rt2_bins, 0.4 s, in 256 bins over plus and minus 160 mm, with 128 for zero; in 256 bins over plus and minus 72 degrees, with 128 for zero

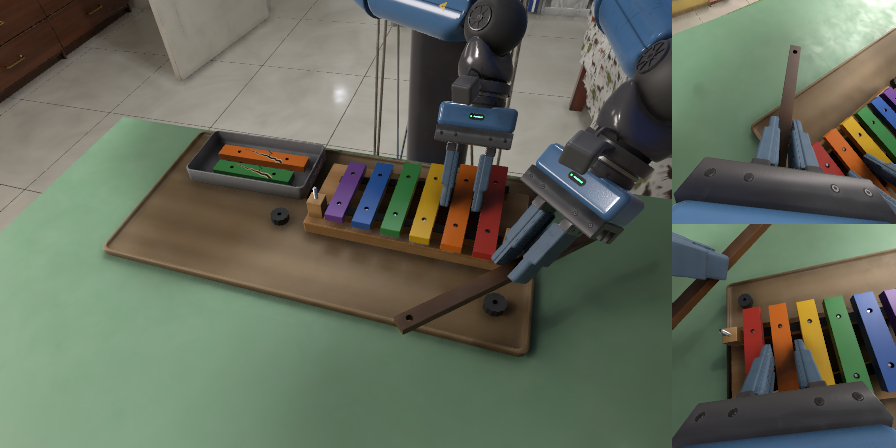R 470 2 64, 61 -12 -78, -19 -98 0, 30. L 607 48 103, 35 -52 -78, -83 -56 0, 17. Base. Camera 938 -67 515, -67 -15 -73, -14 99 -8

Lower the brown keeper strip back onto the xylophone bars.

0 128 128 135 128 128 128 174 124 124 129 128 128 124 228 128 128 128
